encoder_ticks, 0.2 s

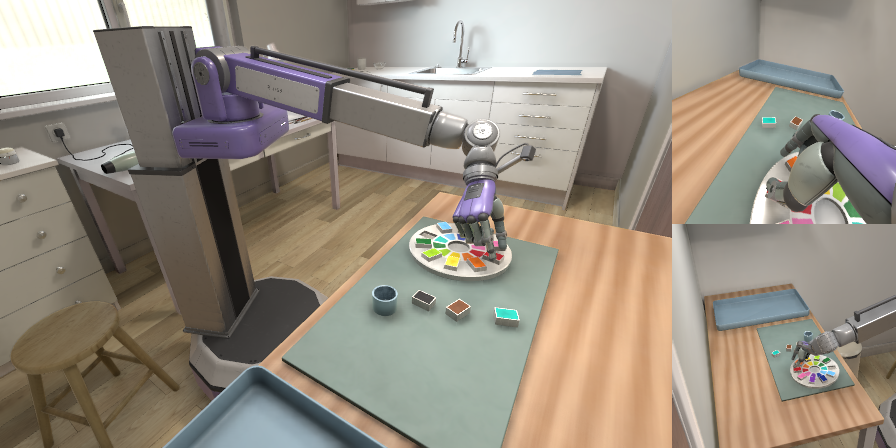R joints 16 78 220 -47 -70 127, 742 -347 862, 39 -25 -88, -51 -86 2, 16, tips 15 22 122, 15 72 123, 7 34 84, -8 31 78, -18 32 70. Torso joints 671. Base. Camera 587 -959 1245, -22 85 -48, 97 22 -6
2235,2940,220,1510,1255,3494,16,15,22,122,15,72,123,7,34,84,-8,31,78,-18,32,70,671,0,0,2048

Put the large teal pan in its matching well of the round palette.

2294,2947,212,1540,1366,3361,16,15,22,122,15,72,124,6,35,85,-8,31,77,-17,32,70,671,0,0,2048
